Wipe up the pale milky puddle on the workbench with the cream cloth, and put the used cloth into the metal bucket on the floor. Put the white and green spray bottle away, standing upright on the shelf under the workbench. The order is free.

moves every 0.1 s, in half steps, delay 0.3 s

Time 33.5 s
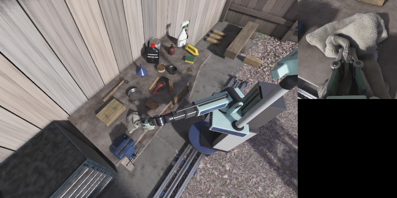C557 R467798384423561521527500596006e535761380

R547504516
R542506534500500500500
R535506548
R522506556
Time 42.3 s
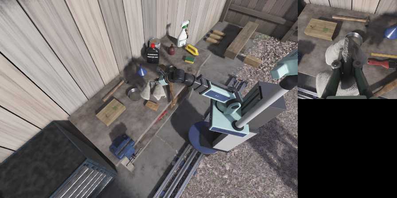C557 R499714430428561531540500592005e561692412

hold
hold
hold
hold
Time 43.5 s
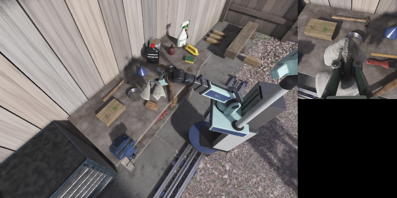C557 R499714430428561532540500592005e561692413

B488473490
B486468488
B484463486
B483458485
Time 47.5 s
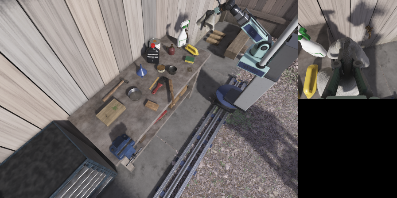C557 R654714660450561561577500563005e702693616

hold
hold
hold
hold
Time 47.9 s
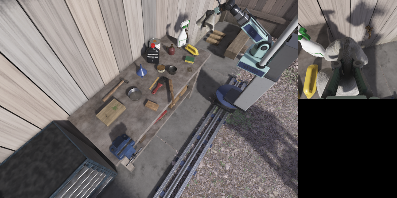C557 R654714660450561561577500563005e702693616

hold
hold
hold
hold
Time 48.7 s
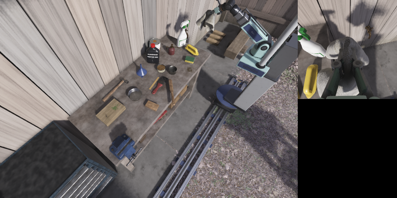C557 R654714660450561561577500563005e702693616

hold
hold
hold
hold
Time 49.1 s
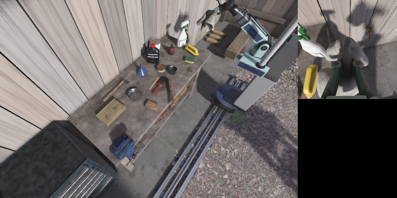C557 R654714660450561561577500563005e702693616

hold
hold
hold
hold
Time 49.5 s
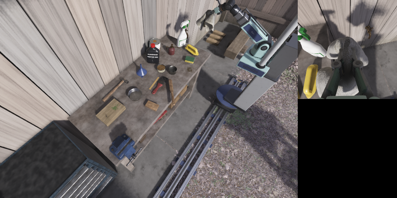C557 R654714660450561561577500563005e702693616

hold
hold
hold
hold
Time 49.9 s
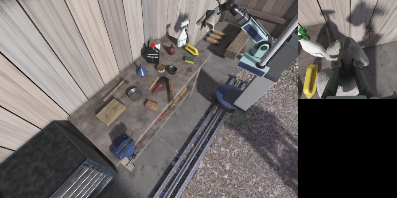C557 R654714660450561561577500563005e702693616

hold
hold
hold
hold
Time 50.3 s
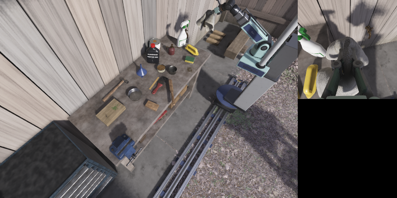C557 R654714660450561561577500563005e702693616

hold
hold
hold
hold
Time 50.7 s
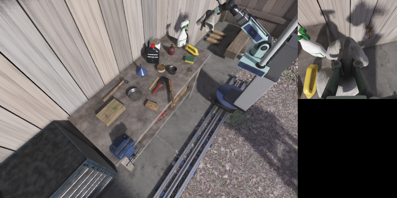C557 R654714660450561561577500563005e702693616

hold
hold
hold
hold
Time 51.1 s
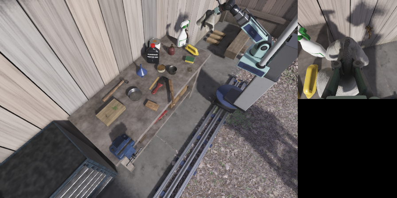C557 R654714660450561561577500563005e702693616

hold
hold
hold
hold
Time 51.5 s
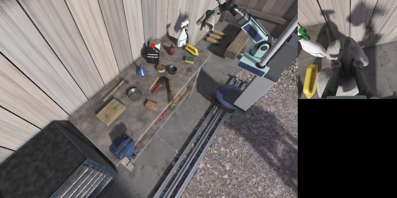C557 R654714660450561561577500563005e702693616

hold
hold
hold
hold
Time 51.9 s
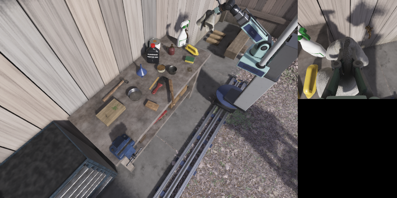C557 R654714660450561561577500563005e702693616

hold
hold
hold
hold
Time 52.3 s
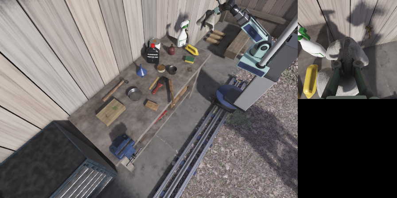C557 R654714660450561561577500563005e702693616

R500522512500502500500
R503546525502504502500
R502578543504506503500
R505598553504508503500
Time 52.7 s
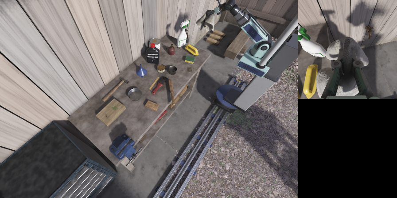C557 R654714660450561561577500563005e702693616

R506612559504508503500
R506616561504508503500
R504618561504508503500
R502618559504506503500
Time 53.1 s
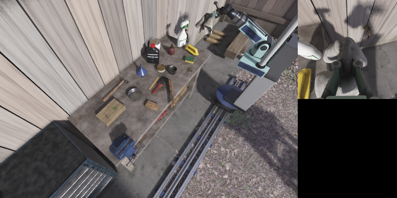C557 R655725666451560563579500561005e702703620

R498620558504506503500
R497620554504506503500
R493622552504506503500
R491622549504504503500
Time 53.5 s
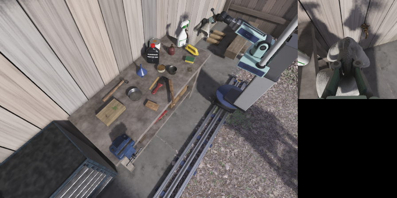C557 R655749678453557567581500558005e703721627

R488624547
R486624545502502502500
R482624542502502502500
R479624538
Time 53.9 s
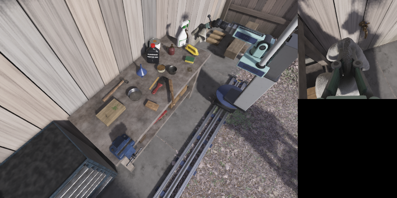C557 R654770688453555569583500556005e701739633

R475624535
R473626533502500502500
R471626532
R472626531502498500500
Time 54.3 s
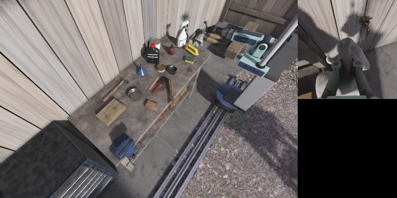C557 R651792695453553570583500556005e698757639

R472624531500498500500
R472626531500498500500
R472626531
R470626530502498500500
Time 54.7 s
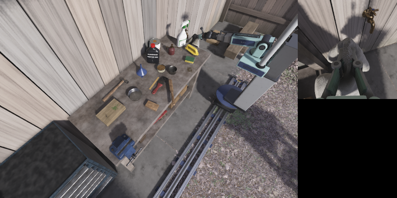C557 R646811700452552571583500556005e693776645

R471626532
R471626532502498502500
R472626531500492502500
R470624528500484502500
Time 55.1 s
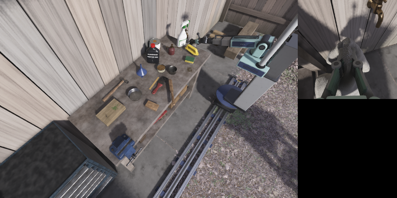C557 R640836706451551570582500558005e688796651

R472614527500474500500
R472606525500464500500
R475600523500458500500
R477600521500456500500
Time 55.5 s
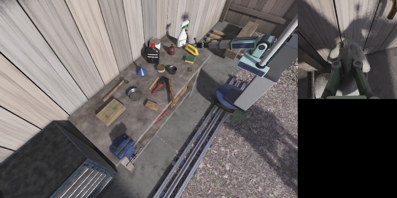C557 R636855711447550569579500561005e684816658

R473604523498458498500
R470612526497462496500
R465616536493470491500
R462616539492478487500
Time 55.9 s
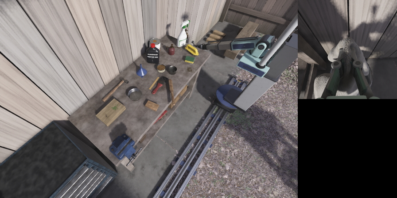C557 R631875716431550553561500579005e685832670

R467598536494484487500
R474572527495490489500
R486540514497494494500
hold
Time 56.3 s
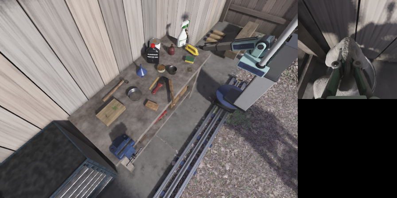C557 R625893721426554540548500588005e682848683

hold
hold
R500500500500498500500
hold
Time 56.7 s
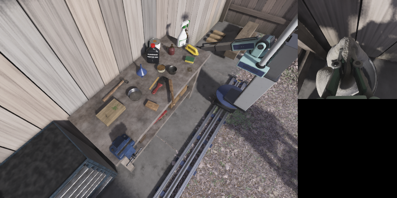C557 R622903725427559536544500590005e678855689

hold
hold
hold
R500498500500498500500
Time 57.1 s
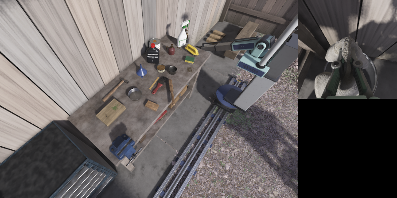C557 R622903725427559535544500590005e678855689

hold
hold
R500500500
hold
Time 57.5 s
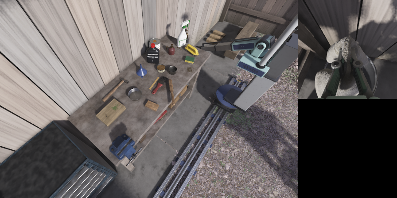C557 R622903725427559535543500590005e678855690

hold
hold
hold
hold
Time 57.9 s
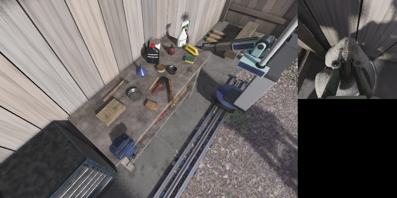C557 R622903725427559535543500590005e678855690

hold
hold
hold
R500506500
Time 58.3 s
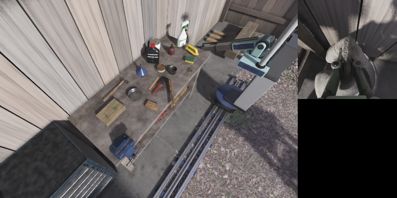C557 R622903725427559535543500590005e678855690

R500518500e500520500
R500538500e500538500
R500554500e500554500
R500562500e500562500
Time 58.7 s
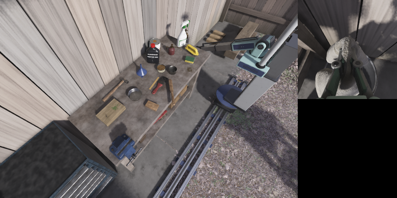C557 R622903725427559535543500590005e678855690

R500562500e500562500
R500552500e500554500
R500550500e500550500
R500544500e500546500
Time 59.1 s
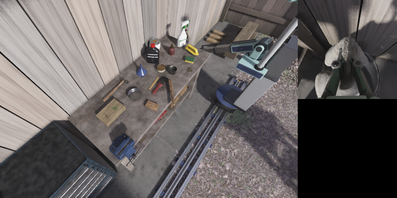C557 R622911725427559535543500590005e678864690

R500534500e500536500
R500518500
hold
hold
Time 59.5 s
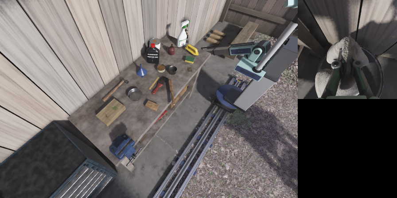C557 R622921725427559535543500590005e678873690

hold
hold
hold
hold
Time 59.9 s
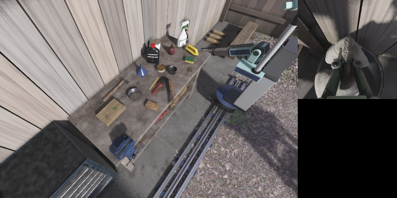C557 R622923725427559535543500590005e678875690

hold
hold
hold
hold
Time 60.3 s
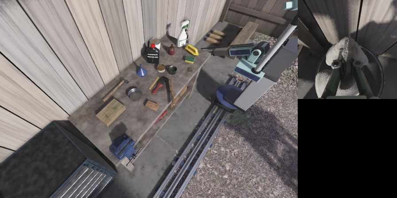C557 R622923725427559535543500590005e678875690

hold
hold
hold
hold
